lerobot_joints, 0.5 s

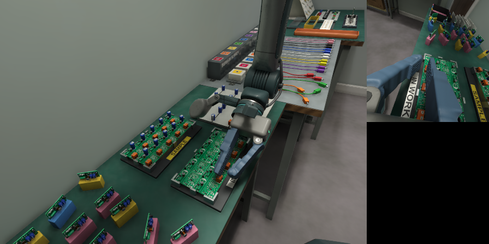R joints -4 69 110 88 60 1, 452 244 49, -8 86 -50, 100 10 1, 15. Torso joints 316. Base. Camera 285 518 424, 57 -57 -59, -75 -65 -9
{"j1.pos": -4.1, "j2.pos": 68.7, "j3.pos": 109.8, "j4.pos": 88.2, "j5.pos": 59.7, "j6.pos": 0.8, "grip.pos": 16, "t1.pos": 316.1, "forward.pos": 0.0, "left.pos": 0.0, "turn_left.pos": 0.0}

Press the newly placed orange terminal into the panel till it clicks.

{"j1.pos": -4.4, "j2.pos": 67.7, "j3.pos": 110.8, "j4.pos": 88.4, "j5.pos": 58.3, "j6.pos": 1.1, "grip.pos": 16, "t1.pos": 315.5, "forward.pos": 0.0, "left.pos": 0.2, "turn_left.pos": 0.0}
